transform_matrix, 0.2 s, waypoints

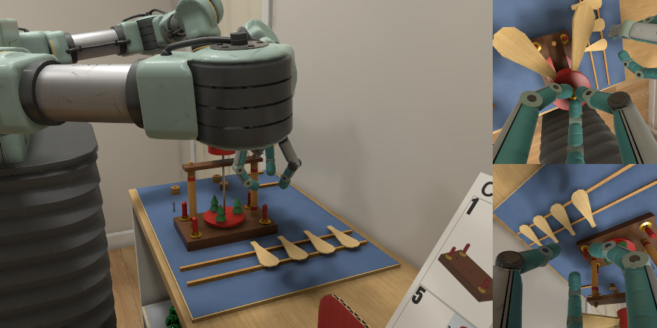R 499 -167 172, 21 13 -97, -50 87 1, 43, tips 0 -29 146, 26 14 146, -26 15 146. L 457 -32 236, 8 -28 -96, 25 -92 30, 7, tips 0 9 145, 11 -5 146, -12 -6 146. Base. Camera 179 -814 447, 37 87 -32, 92 -39 0
right matrix: -0.844 -0.496 0.205 0.499 -0.479 0.868 0.131 -0.167 -0.243 0.013 -0.970 0.172; gripper: 0.043; thumb: 0.000 -0.029 0.146; index: 0.026 0.014 0.146; middle: -0.026 0.015 0.146
left matrix: 0.964 0.252 0.082 0.457 0.265 -0.921 -0.284 -0.032 0.004 0.296 -0.955 0.236; gripper: 0.007; thumb: 0.000 0.009 0.145; index: 0.011 -0.005 0.146; middle: -0.012 -0.006 0.146
base: 0.000 0.000 0.000

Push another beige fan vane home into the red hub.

right matrix: -0.941 -0.312 0.130 0.493 -0.306 0.950 0.064 -0.180 -0.143 0.021 -0.990 0.133
left matrix: 0.964 0.253 0.080 0.457 0.265 -0.922 -0.283 -0.032 0.002 0.294 -0.956 0.235; gripper: 0.000; thumb: 0.000 0.007 0.145; index: 0.007 -0.004 0.145; middle: -0.006 -0.005 0.144
